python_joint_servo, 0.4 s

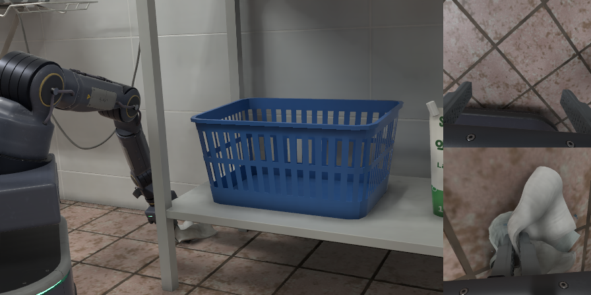R joints 41 93 -1 39 -63 26 -28, 523 -557 22, 14 -36 -92, 60 -71 37, 7. L joints -40 64 -14 91 -7 38 38, 442 -48 307, 0 0 -100, 0 -100 0, 110. Torso joints 19. Camera -1184 -254 689, 94 -26 -23, -28 -96 -6
right.servo_j([0.709, 1.628, -0.020, 0.673, -1.103, 0.451, -0.482])
right.gripper.move(0.007)
left.servo_j([-0.696, 1.109, -0.245, 1.584, -0.124, 0.655, 0.670])
left.gripper.move(0.110)
torso.move(0.019)

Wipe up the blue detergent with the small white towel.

right.servo_j([0.674, 1.687, -0.120, 0.583, -1.154, 0.385, -0.345])
right.gripper.move(0.008)
